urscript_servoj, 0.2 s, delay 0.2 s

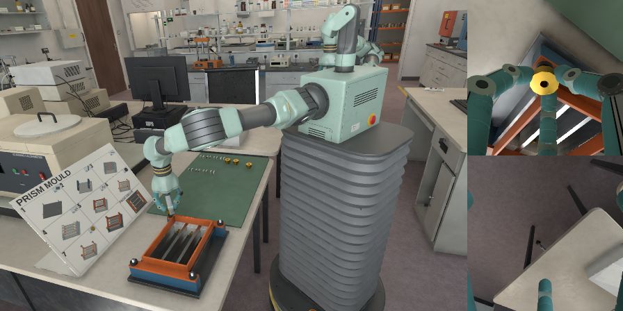R joints 107 66 -65 134 -114 148 153, 284 -300 373, 0 0 -100, 72 70 0, 142, tips 0 -82 147, 71 41 147, -71 41 147. L joints 43 99 -70 100 -108 74 -101, 277 608 93, 0 0 -100, 15 -99 0, 21, tips 0 19 146, 16 -12 147, -17 -5 146. Torso joints 350. Base. Camera -517 907 692, 72 -54 -44, -62 -78 -6
servoj([1.8671, 1.1498, -1.1273, 2.3431, -1.9911, 2.5746, 2.6758]) # right
rq_move(0) # right
set_thumb([0.000, -0.082, 0.147]) # right
set_index([0.071, 0.041, 0.147]) # right
set_middle([-0.071, 0.041, 0.147]) # right
servoj([0.7522, 1.7361, -1.2182, 1.7383, -1.8810, 1.2898, -1.7675]) # left
rq_move(216) # left
set_thumb([0.000, 0.019, 0.146]) # left
set_index([0.016, -0.012, 0.147]) # left
set_middle([-0.017, -0.005, 0.146]) # left
set_torso([0.350])
set_base([0.000, 0.000, 0.0000])

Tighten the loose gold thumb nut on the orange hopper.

servoj([1.8671, 1.1487, -1.1276, 2.3426, -1.9914, 2.5748, 2.6760]) # right
servoj([0.7222, 1.7379, -1.1964, 1.7353, -1.8708, 1.2802, -2.1237]) # left
rq_move(244) # left
set_thumb([0.000, 0.000, 0.136]) # left
set_index([-0.005, 0.011, 0.131]) # left
set_middle([0.012, -0.002, 0.131]) # left
set_base([0.000, 0.000, -0.0002])
